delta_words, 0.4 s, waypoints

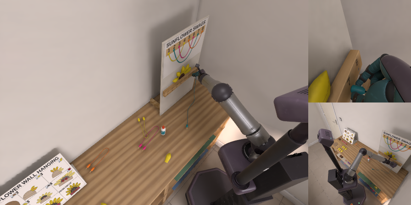R 317 1020 1084, -49 71 51, 72 0 69, 3, tips 15 36 123, 15 63 126, 7 45 63, -10 43 56, -22 41 51. Base. Camera 2096, 0 79 62, 100 1 0

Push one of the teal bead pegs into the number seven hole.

R right 23 up 14 near 24 tipaway 0 open 14t500489501i500506500m500500505r500497505l501497504 B500500500
